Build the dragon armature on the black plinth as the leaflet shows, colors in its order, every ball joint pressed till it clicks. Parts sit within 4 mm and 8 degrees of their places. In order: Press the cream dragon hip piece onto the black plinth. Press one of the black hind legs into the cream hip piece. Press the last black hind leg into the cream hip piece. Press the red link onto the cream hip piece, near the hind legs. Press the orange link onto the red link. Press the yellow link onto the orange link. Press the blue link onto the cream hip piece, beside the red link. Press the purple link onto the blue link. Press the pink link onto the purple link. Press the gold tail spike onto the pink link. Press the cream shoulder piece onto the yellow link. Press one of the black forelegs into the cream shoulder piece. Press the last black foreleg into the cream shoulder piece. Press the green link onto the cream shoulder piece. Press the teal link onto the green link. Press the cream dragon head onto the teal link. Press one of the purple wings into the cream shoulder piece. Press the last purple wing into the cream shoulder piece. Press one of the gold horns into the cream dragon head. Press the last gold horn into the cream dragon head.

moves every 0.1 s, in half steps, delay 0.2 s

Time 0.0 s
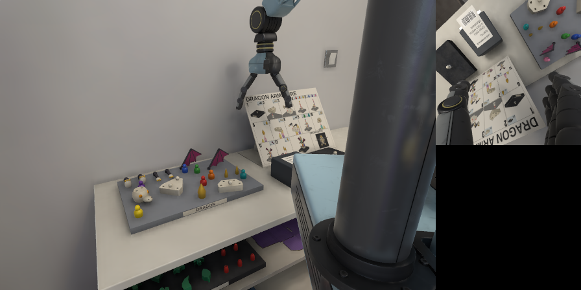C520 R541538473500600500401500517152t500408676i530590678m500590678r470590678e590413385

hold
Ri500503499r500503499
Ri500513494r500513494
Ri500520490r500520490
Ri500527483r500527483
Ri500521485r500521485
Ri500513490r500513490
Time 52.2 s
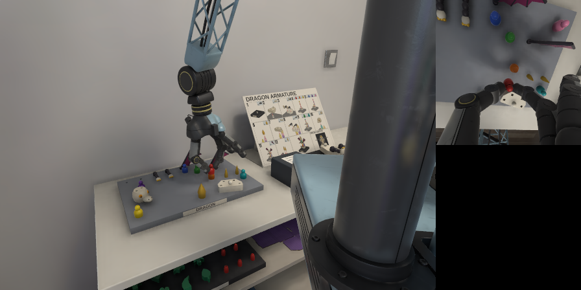C520 R496577428508599507578490562012t500482676i530613667m500517678r470614665e532416368

R608466532500464500500
R609470534499462498500
R608474532499462498500
R608478532499462498500
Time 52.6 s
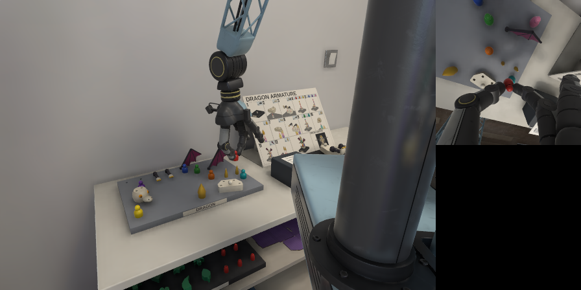C520 R517570435506599509560489579012t500482676i530613667m500517678r470614665e549409369

R608480532500462500500e588484510
R604482532498462501500
R604484532497462499500e576490506
R603486530499462498500e552492499
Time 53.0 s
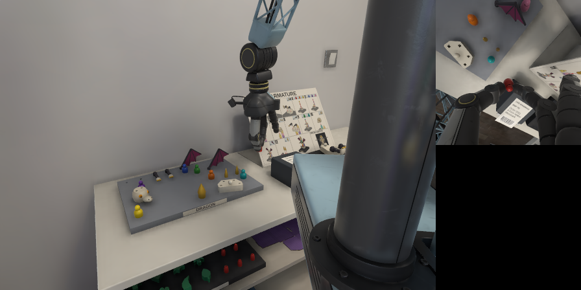C520 R538566442504599510537490592012t500482676i530613667m500517678r470614665e566405371

R602488531500462500500e537494496
R604490532500462500500e531496498
R607492533500462500500e530500502
R608494532500460500500e530502509
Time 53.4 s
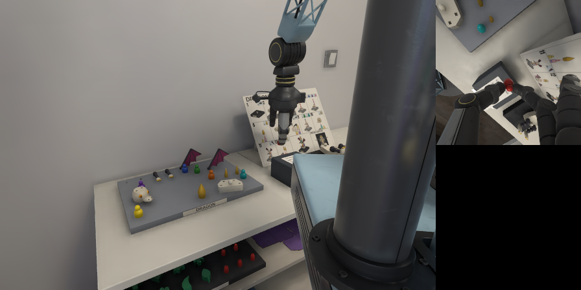C520 R559563449501599510511490599012t500482676i530613667m500517678r470614665e576404371

R611494534500460500500e532506512
R611498534502462499500e546510518
R609502534501464497500e562514521
R611508534499464498500e574518525
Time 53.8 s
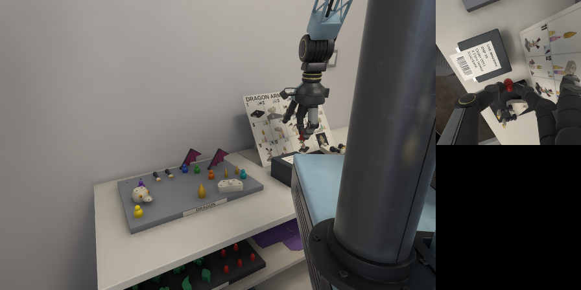C520 R580562456498599510484490598012t500482676i530613667m500517678r470614665e583405374

R611512534500466500500e577524528
R606522531500468500500e574528530
R595530529502472499500e568532532
R566538520502480499500
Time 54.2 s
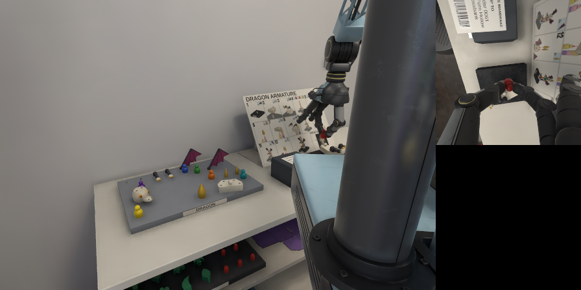C520 R602564463496599509461490592012t500482676i530613667m500517678r470614665e598410379

R538536512502488499500
R514524504
hold
hold
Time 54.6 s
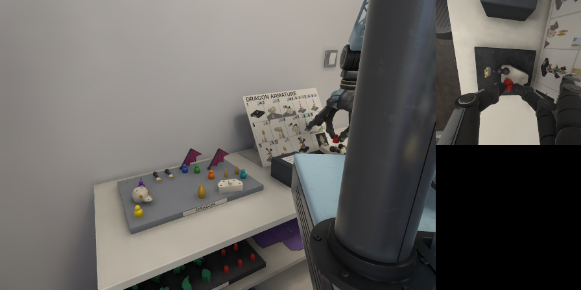C520 R612571466495599509452489587012t500482676i530613667m500517678r470614665e606415385

hold
hold
R502508499503500501500
R506516498505500502500m500491496
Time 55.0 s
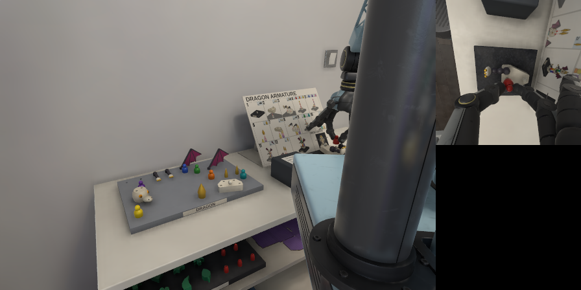C520 R612571466495599510452489587012t500482676i530613667m500517678r470614665e606415385

R506520498i500506495r500501499
R502520499
R498518501i500507495m500491497
R500520500r500501499
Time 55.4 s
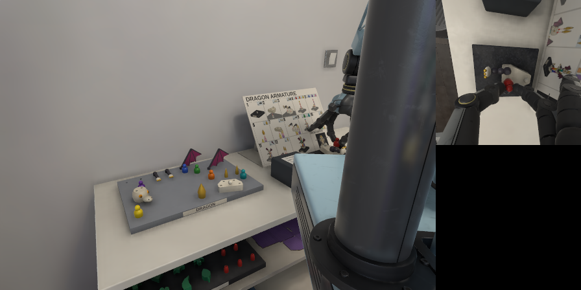C520 R612575466494599512452487587012t500482676i530613666m500517678r470615665e609416386

R502520499
R500522500
R500524500
R500528500
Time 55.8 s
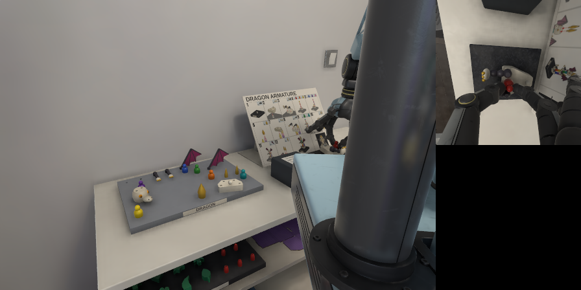C520 R612578466494599512452486587012t500482676i530619662m500518678r470616664e609418388

R500526500
hold
hold
R498516501
R498508501t500504499m500493499
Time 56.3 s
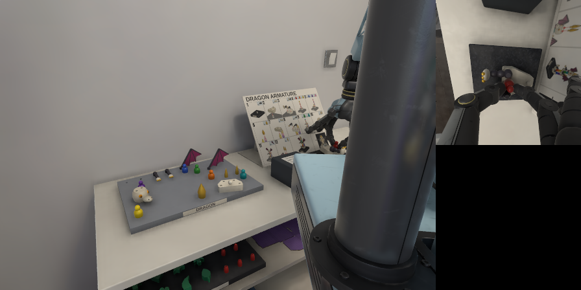C520 R613578466494599513452486587012t500483675i530620662m500518677r470616664e610418388

R498506501t500501500m500498500
R500504500t500500499m500500499
R500502500t500499500m500501500
R498498501m500501500
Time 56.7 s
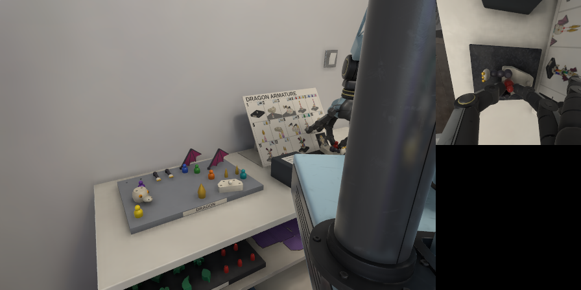C520 R612578466494599512452486587014t500482675i530620662m500519677r470616664e609418387

R496486499t500499500m500501500
R489472498t500498500m500502500
R461464492500490500500t500494500i500501499m500506501r500502499
R429466484500480500500t500493500i500503497r500505496
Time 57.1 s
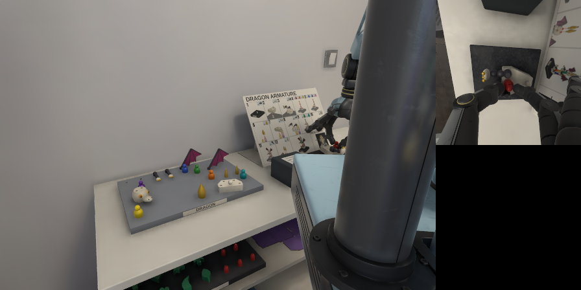C520 R612575466494599512452487587016t500480675i530620662m500520677r470616664e608416386

R404472480500472500500t500494500i500504497r500506495
R392478476500466500500i500504497r500506495
R388484475498460501500t500498500
R387488473497458499500i500501499
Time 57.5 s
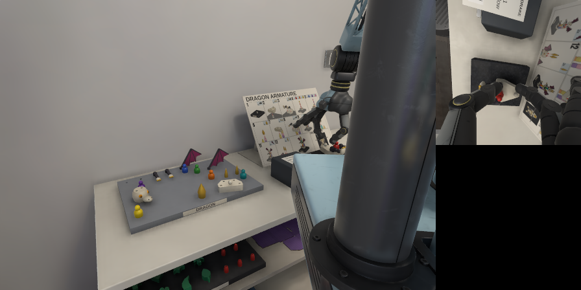C520 R595569462492599511437486577028t500474676i530624658m500525678r470622659e602411381

R388490475497456499500r500501499
R387492473498456501500i500502498
R388496475498454501500
R386498476498454501500
